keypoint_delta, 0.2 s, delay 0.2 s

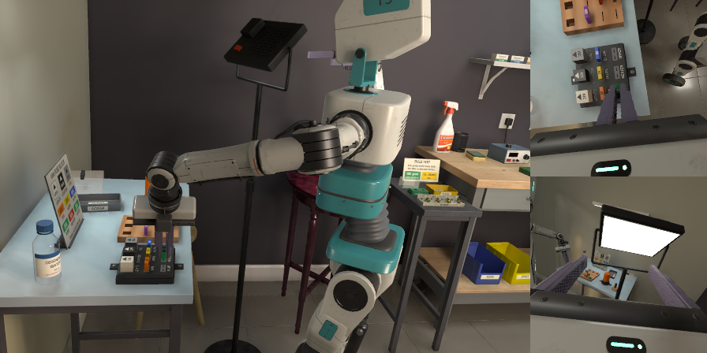R 222 93 1704, -85 7 -52, -52 -8 85, 128. L -186 525 936, -7 92 40, 98 0 18, 8. Base. Camera 597, 3 32 95, 99 -10 0

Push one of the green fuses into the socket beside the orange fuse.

R500500500 L500509501492500497508500500 B500500500
